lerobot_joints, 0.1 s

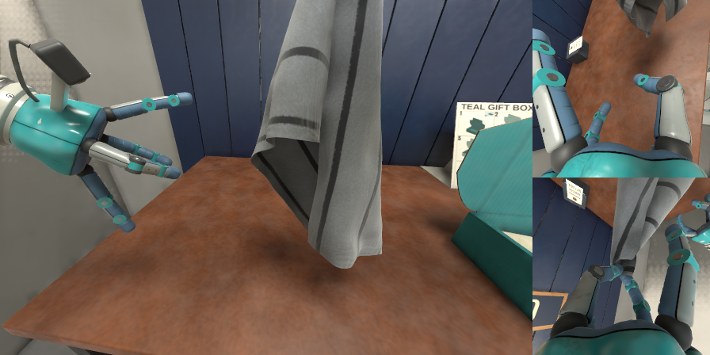R joints 100 55 -49 126 82 -88 8, 399 -75 488, 63 34 -70, -11 93 35, 0, tips 0 -6 122, 75 0 122, 0 6 122, -76 0 122. L joints 61 77 -77 136 -133 24 -47, 394 143 219, 41 -70 -58, -81 -57 11, 49, tips 0 31 123, 96 0 108, 0 -31 123, -96 0 108. Torso joints 500. Base. Head 0 28. Camera 166 1 322, 88 0 -47, 0 -100 0
{"right_j1.pos": 100.5, "right_j2.pos": 55.2, "right_j3.pos": -48.8, "right_j4.pos": 126.3, "right_j5.pos": 81.9, "right_j6.pos": -87.8, "right_j7.pos": 7.5, "right_grip.pos": 0, "right_thumb_x.pos": 0.0, "right_thumb_y.pos": -5.6, "right_thumb_z.pos": 122.2, "right_index_x.pos": 75.3, "right_index_y.pos": 0.0, "right_index_z.pos": 121.7, "right_middle_x.pos": 0.0, "right_middle_y.pos": 6.0, "right_middle_z.pos": 122.2, "right_ring_x.pos": -75.5, "right_ring_y.pos": 0.0, "right_ring_z.pos": 122.0, "left_j1.pos": 61.5, "left_j2.pos": 77.3, "left_j3.pos": -77.2, "left_j4.pos": 135.8, "left_j5.pos": -133.1, "left_j6.pos": 23.5, "left_j7.pos": -47.0, "left_grip.pos": 39, "left_thumb_x.pos": 0.0, "left_thumb_y.pos": 31.4, "left_thumb_z.pos": 123.4, "left_index_x.pos": 96.5, "left_index_y.pos": 0.0, "left_index_z.pos": 108.2, "left_middle_x.pos": 0.0, "left_middle_y.pos": -31.5, "left_middle_z.pos": 123.0, "left_ring_x.pos": -96.2, "left_ring_y.pos": 0.0, "left_ring_z.pos": 108.4, "t1.pos": 500.2, "forward.pos": 0.0, "left.pos": 0.0, "turn_left.pos": 0.0, "pan.pos": 0.1, "tilt.pos": 28.0}

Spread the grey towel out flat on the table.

{"right_j1.pos": 100.7, "right_j2.pos": 55.1, "right_j3.pos": -48.8, "right_j4.pos": 126.4, "right_j5.pos": 82.0, "right_j6.pos": -88.1, "right_j7.pos": 8.0, "right_grip.pos": 0, "right_thumb_x.pos": 0.0, "right_thumb_y.pos": 9.3, "right_thumb_z.pos": 112.9, "right_index_x.pos": 75.7, "right_index_y.pos": 0.0, "right_index_z.pos": 122.1, "right_middle_x.pos": 0.0, "right_middle_y.pos": -15.7, "right_middle_z.pos": 107.8, "right_ring_x.pos": -75.2, "right_ring_y.pos": 0.0, "right_ring_z.pos": 122.1, "left_j1.pos": 61.4, "left_j2.pos": 77.3, "left_j3.pos": -77.1, "left_j4.pos": 136.0, "left_j5.pos": -133.2, "left_j6.pos": 23.7, "left_j7.pos": -46.8, "left_grip.pos": 39, "left_thumb_x.pos": 0.0, "left_thumb_y.pos": 31.5, "left_thumb_z.pos": 123.4, "left_index_x.pos": 95.5, "left_index_y.pos": 0.0, "left_index_z.pos": 108.6, "left_middle_x.pos": 0.0, "left_middle_y.pos": -31.2, "left_middle_z.pos": 123.0, "left_ring_x.pos": -95.5, "left_ring_y.pos": 0.0, "left_ring_z.pos": 109.1, "t1.pos": 500.2, "forward.pos": 46.2, "left.pos": 1.1, "turn_left.pos": -1.8, "pan.pos": 0.1, "tilt.pos": 28.1}
